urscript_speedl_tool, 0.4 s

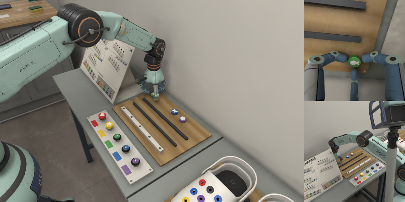R 0 633 834, -1 100 0, -17 0 99, 40, tips 0 -28 133, 24 14 133, -24 14 133. Base. Camera 640, -1 63 78, 100 2 0

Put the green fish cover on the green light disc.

speedl(in_tool([0.000, 0.000, 0.010, 0.00, 0.00, 0.00]), a=5)
rq_move(185)
set_thumb([0.000, 0.000, 0.000])
set_index([0.000, 0.000, 0.000])
set_middle([0.000, 0.000, 0.000])
set_base([0.000, 0.000, 0.000])
